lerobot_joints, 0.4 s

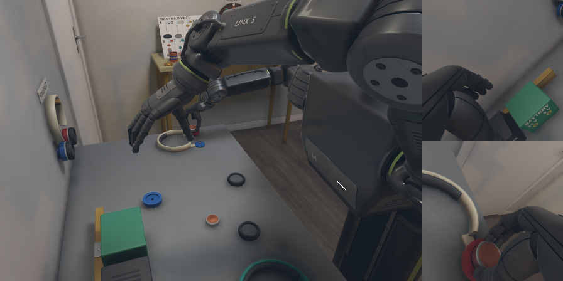R joints 108 118 -118 117 46 -59 63, 332 -570 34, 5 4 -100, 66 -75 0, 31, tips 13 17 104, 20 60 105, 5 61 105, -9 36 47, -19 35 43. L joints 142 13 -114 102 101 -68 84, 473 -29 308, 0 0 -100, -100 0 0, 81, tips 13 10 103, 18 -89 104, 3 -90 105, -11 -90 102, -24 -88 86. Torso joints 643. Base. Camera 495 452 587, -20 -84 -51, -97 23 0
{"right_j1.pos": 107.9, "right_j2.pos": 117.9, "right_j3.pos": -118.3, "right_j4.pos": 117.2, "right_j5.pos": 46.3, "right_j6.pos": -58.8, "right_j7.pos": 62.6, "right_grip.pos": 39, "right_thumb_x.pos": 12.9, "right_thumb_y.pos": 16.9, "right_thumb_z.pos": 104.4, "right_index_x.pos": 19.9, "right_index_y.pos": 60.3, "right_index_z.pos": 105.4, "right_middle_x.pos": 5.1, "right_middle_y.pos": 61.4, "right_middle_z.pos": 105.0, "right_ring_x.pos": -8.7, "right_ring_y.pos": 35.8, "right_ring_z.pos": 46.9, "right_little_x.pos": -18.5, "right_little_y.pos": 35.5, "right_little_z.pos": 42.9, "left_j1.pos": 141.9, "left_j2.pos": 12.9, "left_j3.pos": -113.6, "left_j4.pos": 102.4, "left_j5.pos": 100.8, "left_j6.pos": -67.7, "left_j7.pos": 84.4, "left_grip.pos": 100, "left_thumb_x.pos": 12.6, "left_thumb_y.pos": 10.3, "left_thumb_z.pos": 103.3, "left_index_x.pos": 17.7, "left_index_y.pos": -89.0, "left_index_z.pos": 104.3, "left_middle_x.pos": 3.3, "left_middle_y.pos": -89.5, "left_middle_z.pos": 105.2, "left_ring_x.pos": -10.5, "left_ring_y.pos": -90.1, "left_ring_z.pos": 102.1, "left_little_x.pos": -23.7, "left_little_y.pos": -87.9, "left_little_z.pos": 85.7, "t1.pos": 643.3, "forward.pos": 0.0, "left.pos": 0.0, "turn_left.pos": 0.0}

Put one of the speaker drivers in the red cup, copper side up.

{"right_j1.pos": 107.9, "right_j2.pos": 117.9, "right_j3.pos": -118.3, "right_j4.pos": 117.2, "right_j5.pos": 46.3, "right_j6.pos": -58.8, "right_j7.pos": 62.6, "right_grip.pos": 45, "right_thumb_x.pos": 12.8, "right_thumb_y.pos": 14.2, "right_thumb_z.pos": 104.6, "right_index_x.pos": 20.2, "right_index_y.pos": 63.8, "right_index_z.pos": 105.5, "right_middle_x.pos": 5.1, "right_middle_y.pos": 64.7, "right_middle_z.pos": 105.1, "right_ring_x.pos": -8.8, "right_ring_y.pos": 36.0, "right_ring_z.pos": 46.5, "right_little_x.pos": -18.2, "right_little_y.pos": 35.5, "right_little_z.pos": 43.0, "left_j1.pos": 141.9, "left_j2.pos": 12.9, "left_j3.pos": -113.6, "left_j4.pos": 102.4, "left_j5.pos": 100.8, "left_j6.pos": -67.7, "left_j7.pos": 84.4, "left_grip.pos": 100, "left_thumb_x.pos": 12.6, "left_thumb_y.pos": 10.3, "left_thumb_z.pos": 103.3, "left_index_x.pos": 17.7, "left_index_y.pos": -89.0, "left_index_z.pos": 104.3, "left_middle_x.pos": 3.3, "left_middle_y.pos": -89.5, "left_middle_z.pos": 105.2, "left_ring_x.pos": -10.5, "left_ring_y.pos": -90.1, "left_ring_z.pos": 102.1, "left_little_x.pos": -23.7, "left_little_y.pos": -87.9, "left_little_z.pos": 85.7, "t1.pos": 643.3, "forward.pos": 0.0, "left.pos": -0.1, "turn_left.pos": 0.0}
